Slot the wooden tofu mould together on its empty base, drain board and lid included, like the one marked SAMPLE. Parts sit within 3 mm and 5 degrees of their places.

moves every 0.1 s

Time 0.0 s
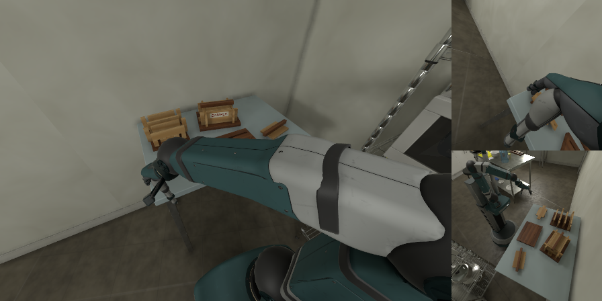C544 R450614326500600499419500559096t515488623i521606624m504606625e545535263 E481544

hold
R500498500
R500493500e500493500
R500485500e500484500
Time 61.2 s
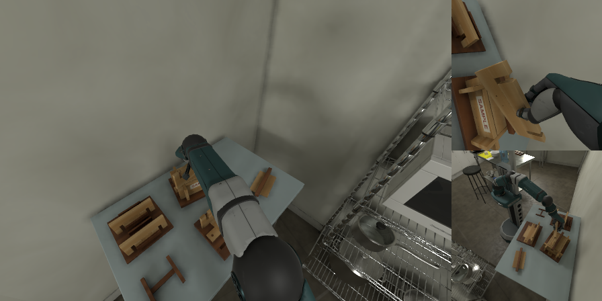C541 R465631380525590536418500557007t515535625i521557625m504556625e515574269 E565541

R518498481
R520498478500501499500
R526499473499502499500
R532499468
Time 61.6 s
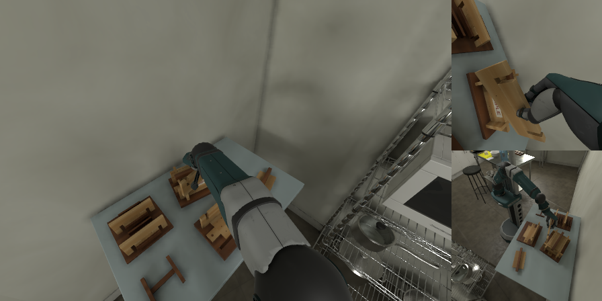C541 R475631370526590535419500559007t515535625i521556625m504556625e520561260 E565541

R536498464499503499500
R536498463499503499500
R536499463498503499500
R537500463498503499500
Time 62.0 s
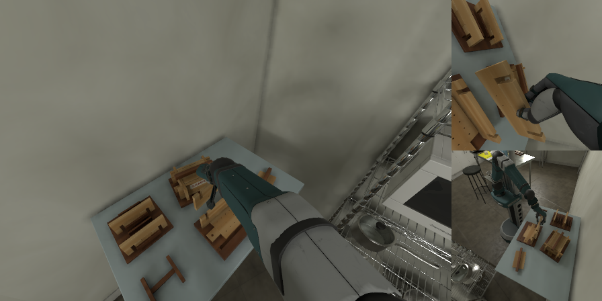C541 R488631356528590534421501562007t515535625i521556625m504556625e529548247 E565541

R537501463498503499500t499517494
R537503464498503499500
R536506465498504499500
R535511467498504499500
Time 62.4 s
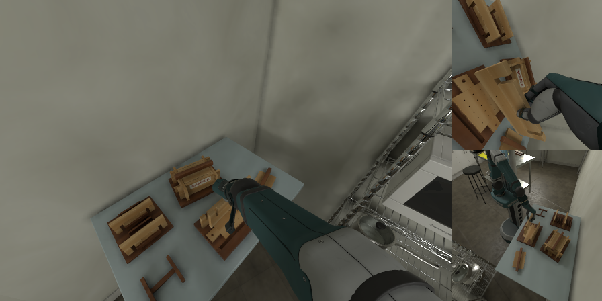C541 R506633338531590530425503566007t515535625i521556625m504556625e536540233 E565541

R528523475499503499500
R518535486499502499500
R509540495
R503537499
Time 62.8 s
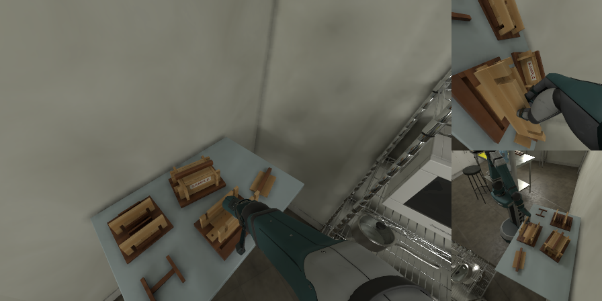C541 R512648332532590529427505568007t515535625i521556625m504556625e537540233 E565541

R501530500
R500523499
R500516499
R500510500
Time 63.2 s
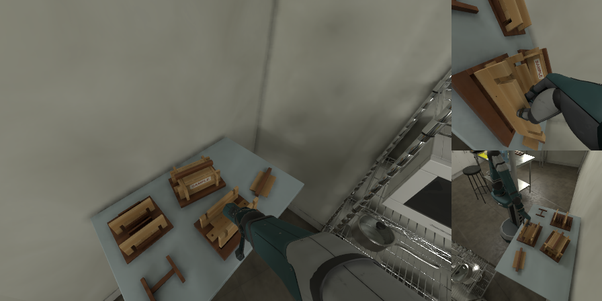C541 R512657332533590529427505568007t515535625i521556625m504556625e535543240 E565541

R500504500
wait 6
R501500500
hold
hold
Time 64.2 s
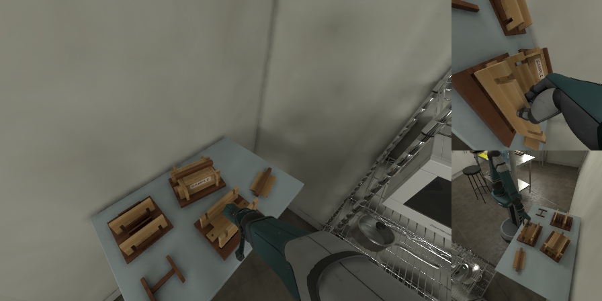C541 R512658332533590529427505568007t515535625i521556625m504556625e535544241 E565541

hold
R501501501499501500500
R502502502499502501500
R502504501
R501505500
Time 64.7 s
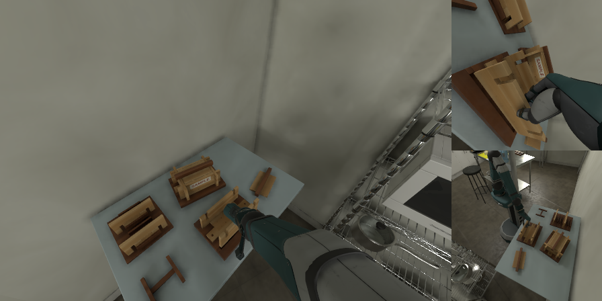C541 R513659333532591527428505569007t515535625i521556625m504556625e535544242 E565541

R500505499
R500505500
R500506500
R500506500
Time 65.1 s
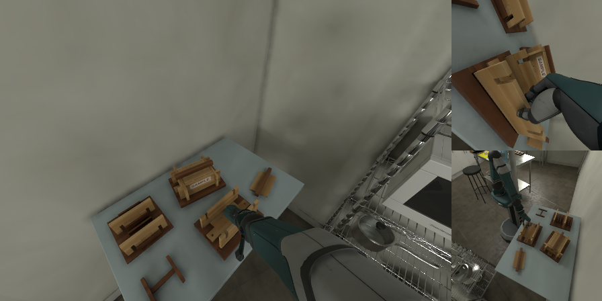C541 R513661333532591527428505569007t515535625i521556625m504556625e535545244 E565541

R500505500
R500504500i500491497
hold
R501501501
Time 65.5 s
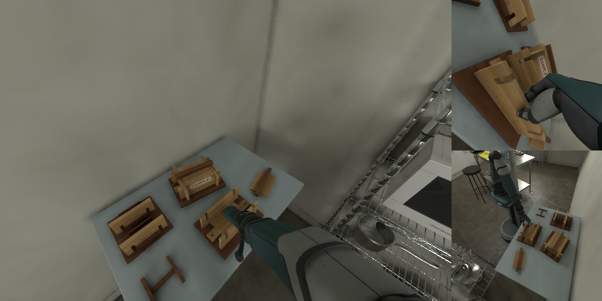C541 R513663333532591527428505569007t515535625i521557626m504556625e534546245 E565541

R502501502
hold
R501501501
R501502500
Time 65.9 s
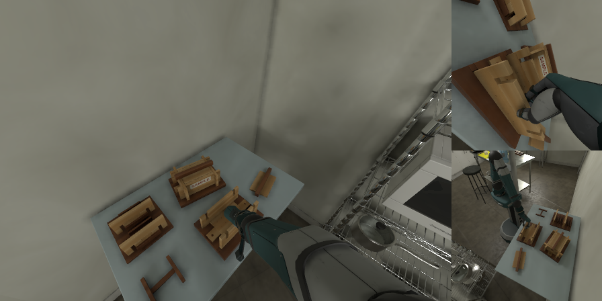C541 R513664333533591527428505570007t515535625i522557626m504556625e534546246 E565541

R500503499
R500503499
hold
R500501500
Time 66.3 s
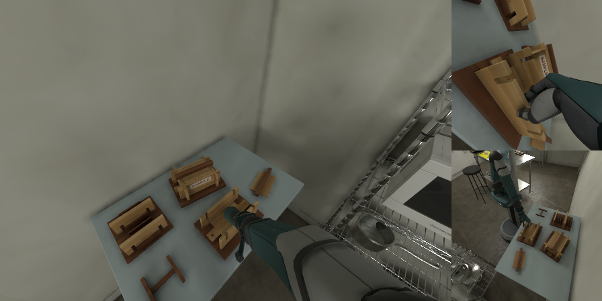C541 R513665333532591527428505569007t515535625i522557626m504556625e534547247 E565541

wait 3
Rt499509497i499496498m500496498
R501500500t499500500i500499500m500499500
R501499500t500498500i500502500m500502500
R501497500t500496500i500504500m500504500
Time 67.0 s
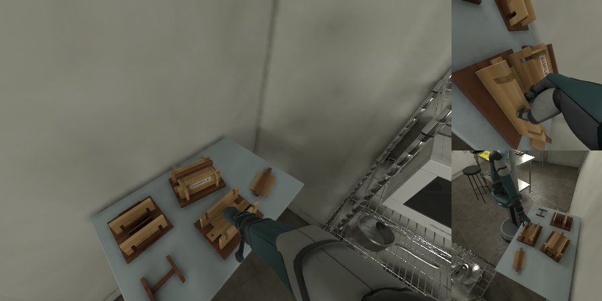C541 R513665333532591527428505569010t515533625i522558626m504557625e534547246 E565541

R500492500t500491500i500512500m500511500
R500485500t500491499m500511500
R500476500t500495499m500508500
R500469500i500502499
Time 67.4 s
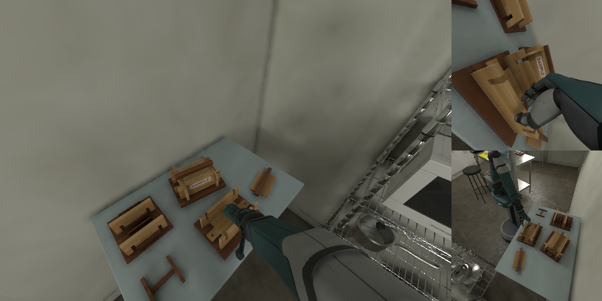C541 R513658333532591527428505569029t515524624i522569626m503568625e535544242 E565541

R500469500m501500500
R500473500
R500481500
R500488500
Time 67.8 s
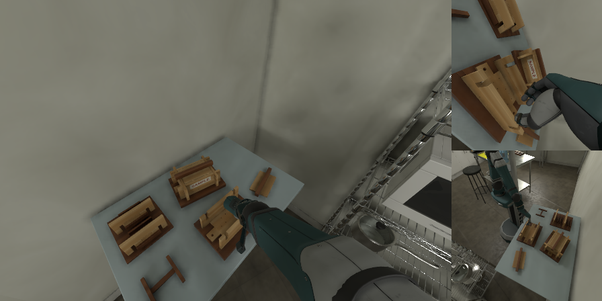C541 R513647333532591527428505569029t515525624i522569625m504568625e537541235 E565541

hold
hold
hold
hold
B501500501
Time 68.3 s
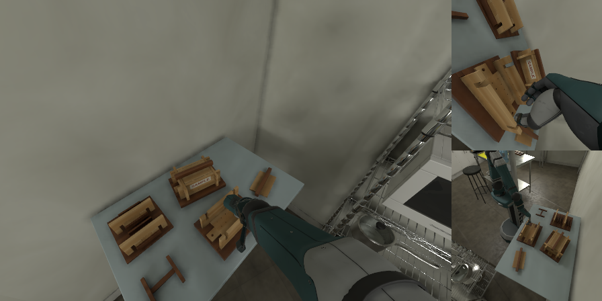C541 R513646333532591527428505569029t515525624i522569625m504568625e537540234 E565541

B503500505
B507500512
B513500521
B519500531
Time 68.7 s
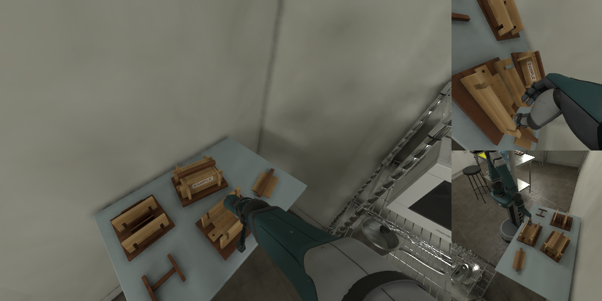C541 R513646333532591527428505569029t515525624i522569625m504568625e538540235 E565541

B523501539
R500499500 B527501547
R499499500 B532502553
R500500500 B536502560
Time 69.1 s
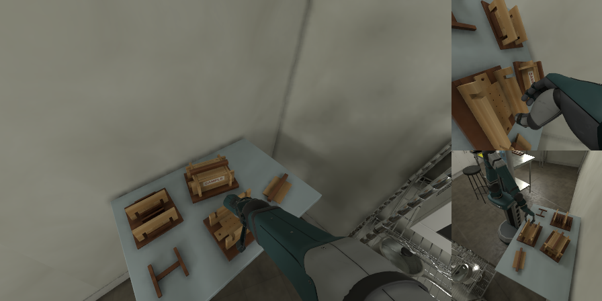C541 R513645333532591527428505569029t515525624i522569625m504568625e538540236 E565541

R500501500 B540502565
B542503570
B545503575
B547503577
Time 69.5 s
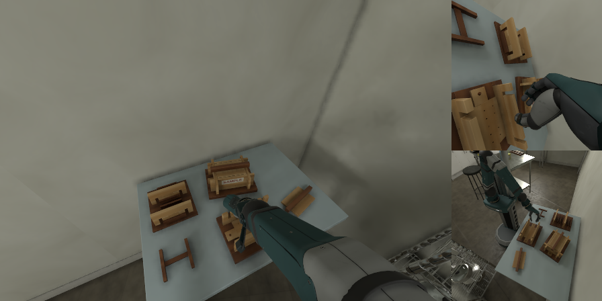C541 R512646333532591527428505569029t515525624i522569625m504568625e537540235 E565541

B548504580
B549504582
B549504580
B549504580
